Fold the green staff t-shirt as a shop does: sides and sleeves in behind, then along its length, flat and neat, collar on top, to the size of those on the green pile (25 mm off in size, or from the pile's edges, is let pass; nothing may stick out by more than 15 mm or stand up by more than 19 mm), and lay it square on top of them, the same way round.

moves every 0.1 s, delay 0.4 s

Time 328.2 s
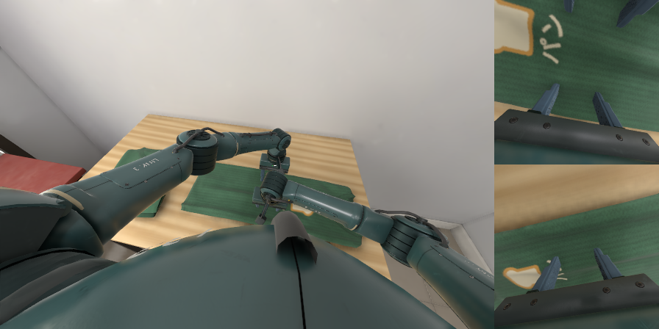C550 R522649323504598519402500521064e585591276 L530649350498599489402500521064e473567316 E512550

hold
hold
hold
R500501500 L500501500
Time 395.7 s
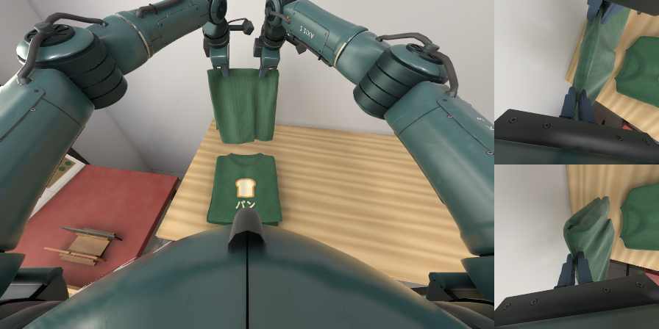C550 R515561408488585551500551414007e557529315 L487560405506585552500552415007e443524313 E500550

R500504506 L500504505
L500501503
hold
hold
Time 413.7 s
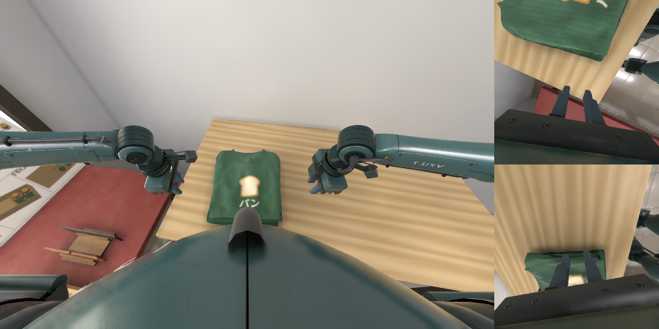C550 R553612323495598517501517402026e623546281 L451612320506598517500517402026e380537281 E500550

R499506516498500499504
R499507518498500499500e491500512
R498507521498500500504e490499513
R498508523497500500500
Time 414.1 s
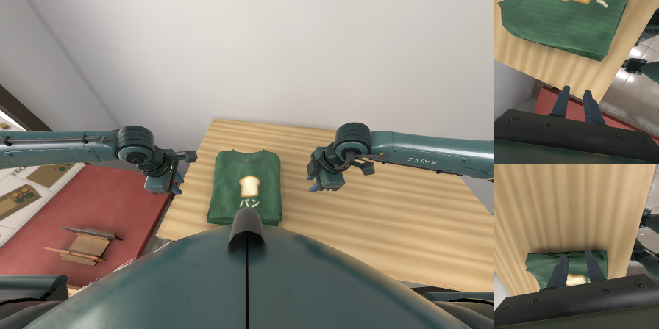C549 R553612325495598517500517401031e622547283 L451611320506598517500517402026e380537281 E500550

R498510524497501499506
R498511524498500499500
R498512525498500499505
R498513525497500499500
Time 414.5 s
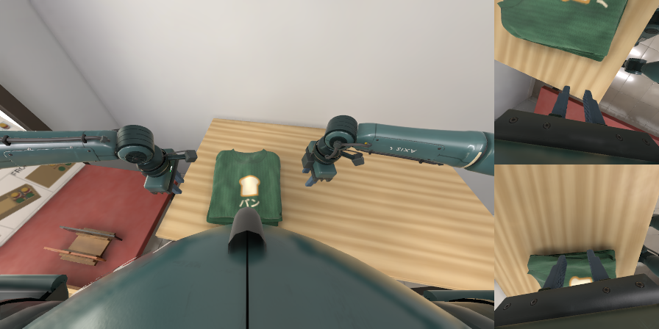C550 R552615334496599513501513401039e618547288 L451611320506598517500517402026e380537281 E500550

R498514524497500499506
R498515523497500499500
R497515522497500499506
R497516520497500499500
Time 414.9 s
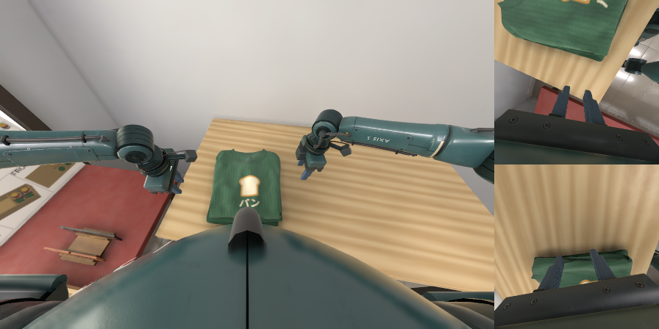C549 R551620346498600508500508400050e611549295 L451611320506598517500518402026e380537281 E500550

R497517519497500499500
R497517517
R497516516500500499500
R498517514
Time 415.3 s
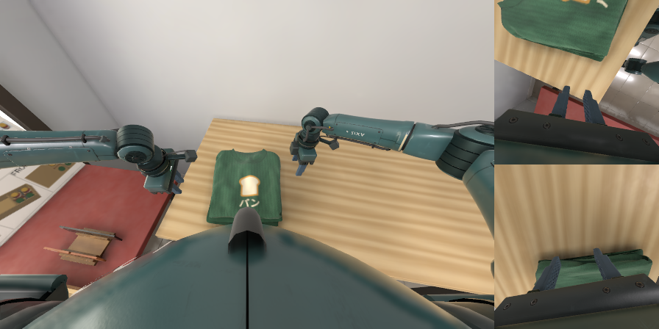C550 R550627355499600502501502400062e602552301 L451611320506598517500517402026e380537281 E500550

R498517513500500500500
R498517512
R497516510
R497515509
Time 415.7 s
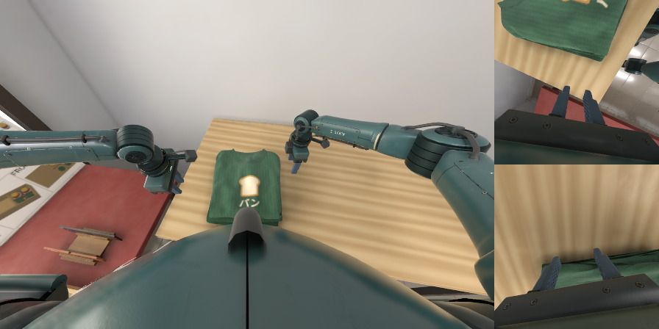C550 R549635363501600500501500400062e592557305 L451611320506598517500517402026e380537281 E500550

R498514507
R498512506
R498511505
R498510504
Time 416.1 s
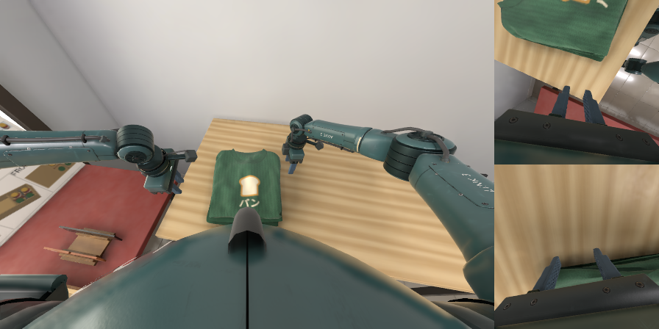C550 R548642368500600499500499400062e585561307 L451611320506598517500517402026e380537281 E500550

R499508503
hold
R500501500
hold
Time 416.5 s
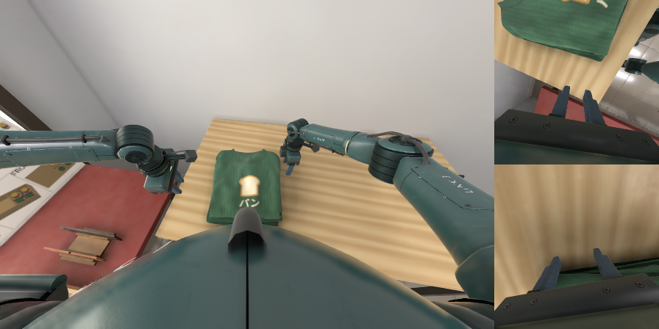C550 R547647370500600499500499400062e578564308 L451611320506598517500517402026e380537281 E500550

hold
R500500500
R498500500
R497500501
R497500501
R496500500
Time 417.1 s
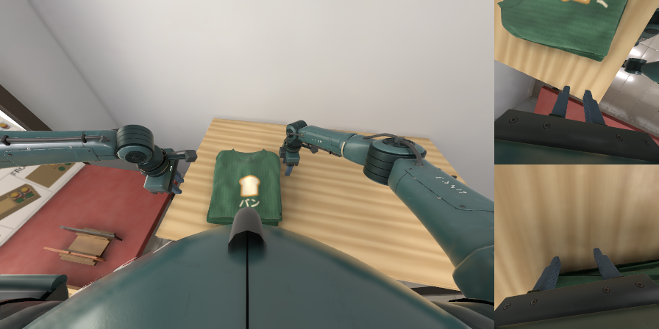C550 R547649371500600500500500400062e576566308 L451611320506598517500517402026e380537281 E500550

R495500500
R495499500
R495499500
R495499501
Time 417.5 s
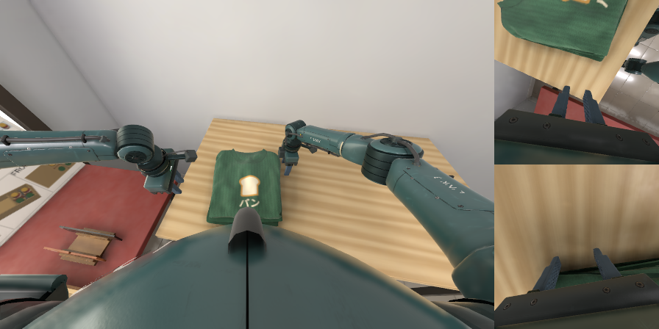C550 R546649371500600500500500400062e575566308 L451611320506598517500517402026e380537281 E500550

R495499501
R494499501
R494498501
R495497500
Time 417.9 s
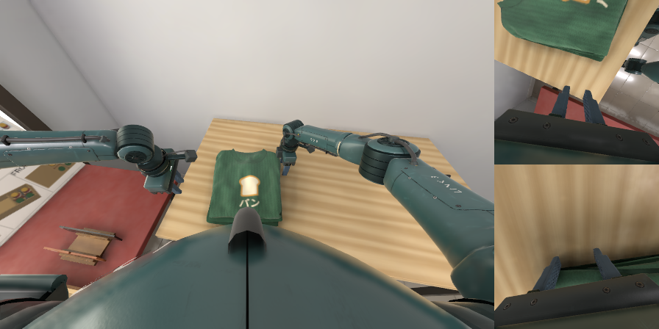C550 R543649371500600500501500400062e574566309 L451611320506598517500517402026e380537281 E500550

R496497500
R496497501
R495496501
R495496501
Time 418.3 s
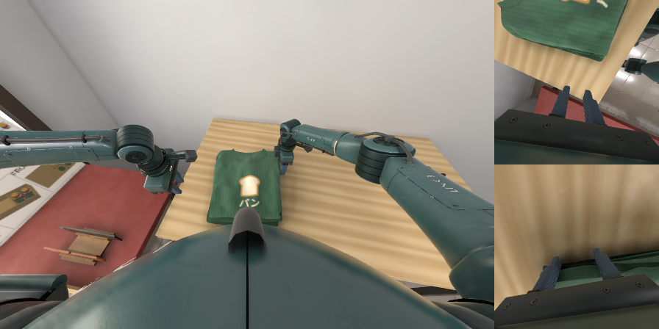C550 R541648371501600500500500400062e572566309 L451611320506598517500517402026e380537281 E500550

R495498500
R495499500
R495499500
R496499500
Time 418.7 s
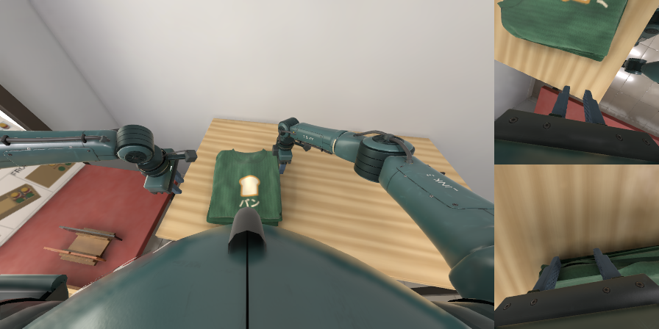C550 R539647371501600500500500400062e571565309 L451611320506598517500517402026e380537281 E500550

R497499500
R497499499
R497500499
hold
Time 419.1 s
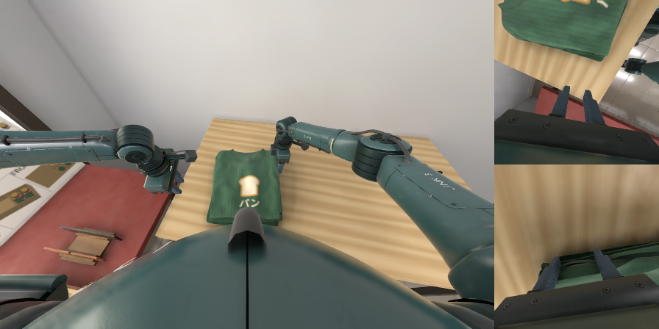C550 R537646372501600500500500400062e570565310 L451611320506598517500517402026e380537281 E500550

hold
hold
hold
R499500500
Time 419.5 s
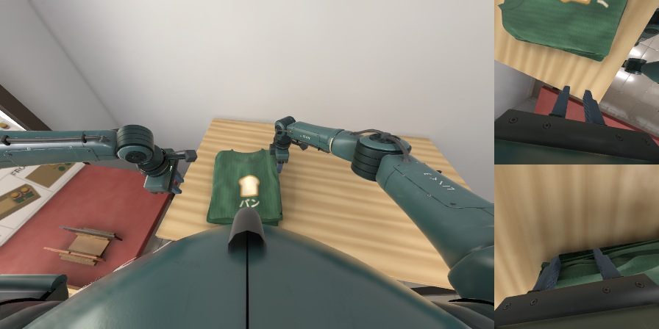C550 R536646372501600500500500400062e569564310 L451611320506598517500517402026e380537281 E500550

R500500500
R501500500
R503500501
R504500501
R505500501
R506500501
R507500501
R507499500
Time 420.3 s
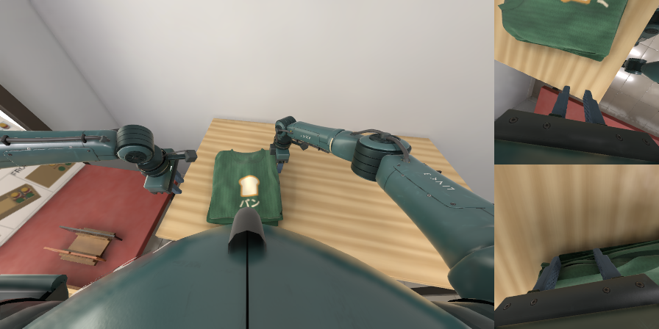C550 R537646372500600500501500400062e569564310 L451611320506598517500517402026e380537281 E500550

R508499499
R509499499
R509499499
R509498498
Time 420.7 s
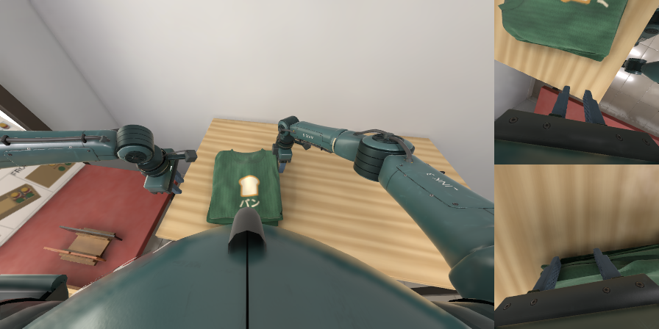C550 R539646372500600500500500400062e571564310 L451611320506598517500517402026e380537281 E500550

R510495496
R511490491
R512485487
R511480484
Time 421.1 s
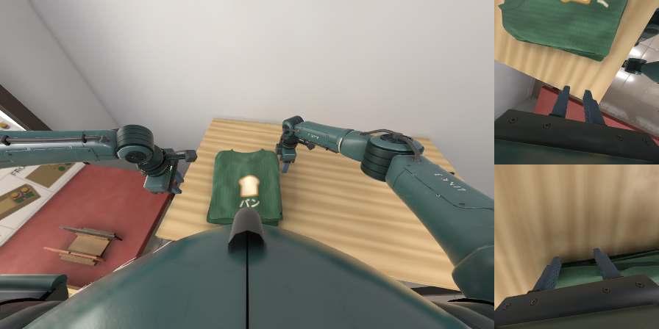C550 R543645372500600500500500400062e574564309 L451611320506598517500517402026e380537281 E500550

R509478482
R507478481
R505479482
R503481483
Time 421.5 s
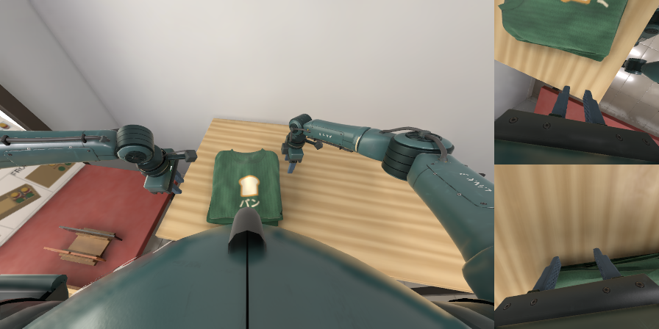C550 R548640367501600500500500400062e584561308 L451611320506598517500517402026e380537281 E500550

R502482484
R502484484
R501484484
R500485485
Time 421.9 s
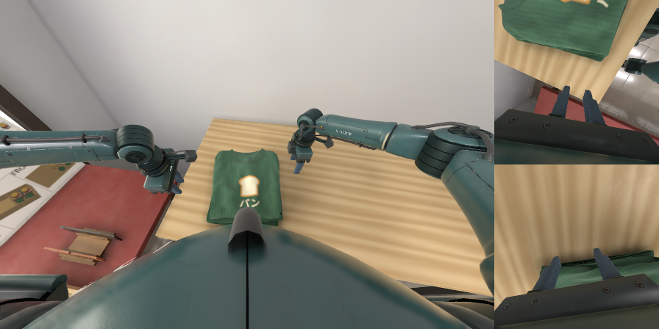C549 R551631360500600500500500400062e596555304 L451611320506598517500517402026e380537281 E500550

R499486486
R499488488
R499490489
R499491490
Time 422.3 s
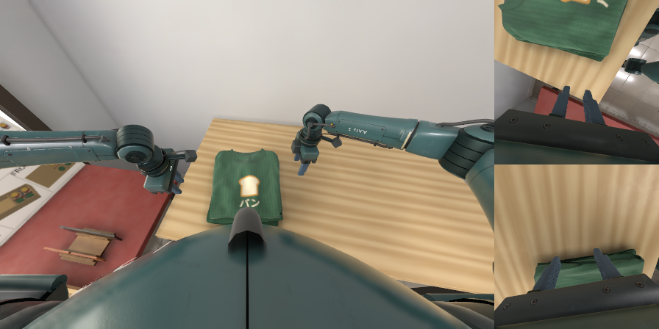C550 R551623352500600500500500400062e602551301 L451611320506598517500517402026e380537281 E500550

R499493492
R499496496
hold
hold
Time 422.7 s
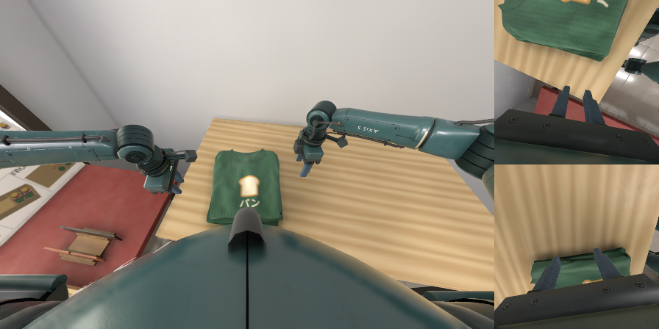C550 R551618347500600500500500400062e606549298 L451611320506598517500517402026e380537281 E500550

R500501500
R496503499
R491505497500500500497e495499504
R488507496
R485507496
